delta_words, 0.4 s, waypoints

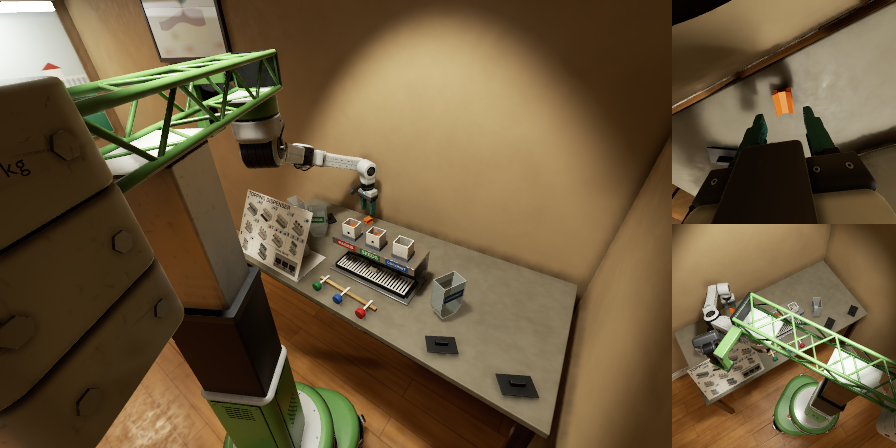R 102 804 1319, 0 100 0, 61 0 -79, 53. Base. Camera 890, -4 55 83, 100 8 0

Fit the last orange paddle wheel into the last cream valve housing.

R down 45 tipaway 0 B500500500
